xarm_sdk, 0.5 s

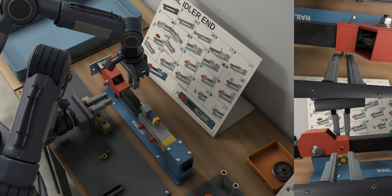R 464 29 70, 100 1 -1, 1 -100 0, 18. L 570 29 78, 2 0 -100, -1 100 0, 14. Base. Camera 54 -800 1206, 36 52 -78, 82 -57 0
right.set_servo_cartesian([463.9, 29.3, 69.6, -176.2, -89.2, -3.2])
right.set_gripper_position(138)
left.set_servo_cartesian([570.1, 29.5, 77.9, -179.9, 0.9, -179.2])
left.set_gripper_position(105)
base.move(0.0, 0.0, 0.0)

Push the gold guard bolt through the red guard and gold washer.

right.set_servo_cartesian([464.0, 29.3, 69.5, -175.7, -89.2, -3.7])
right.set_gripper_position(0)
left.set_servo_cartesian([562.6, 30.4, 78.2, -180.0, 0.6, -179.2])
left.set_gripper_position(0)
base.move(0.0, 0.1, 0.0)
